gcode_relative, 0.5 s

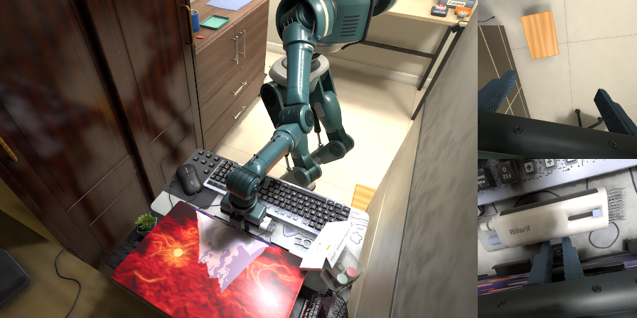R 301 -692 18, -2 4 -100, 94 34 -1, 15. L 432 279 189, 0 0 -100, 0 100 0, 110. Base. Camera 615 -993 753, -51 46 -72, 67 74 0

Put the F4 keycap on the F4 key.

T1 G91 G1 X39.2 Y16.5 Z0.4 A0.1 B0.1 C0.0 S12.5
